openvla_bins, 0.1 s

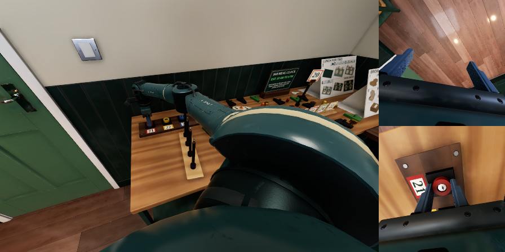R -233 -22 746, -1 77 64, -32 -61 72, 35. L -473 394 -31, -1 77 64, -50 55 -66, 110. Base. Head -53 40. Camera 503, 0 -77 -64

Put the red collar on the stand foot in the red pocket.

128 128 128 128 128 128 115 128 128 128 128 128 128 255 128 128 128 128 128
